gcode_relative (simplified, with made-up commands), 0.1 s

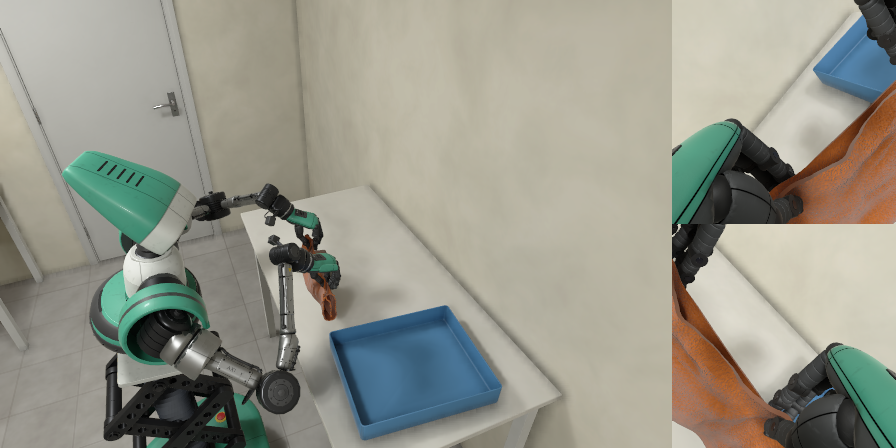R 485 -86 235, 14 3 -99, 96 25 14, 1, tips 18 37 124, 22 54 127, 5 52 127, -12 48 122, -28 49 110. L 506 94 238, 13 -5 -99, -91 39 -14, 3, tips 16 -36 124, 22 -56 127, 3 -53 128, -13 -48 122, -27 -49 109. Base. Camera 169 -1019 1123, 29 77 -57, 93 -37 -3

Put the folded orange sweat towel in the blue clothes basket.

T1 G91 G1 X0.0 Y0.0 Z0.0 A0.0 B0.0 C0.0 S0.1
T2 G91 G1 X0.0 Y0.0 Z0.0 A0.0 B0.0 C0.0 S0.0
M100 (base) 2.0 -29.1 0.1
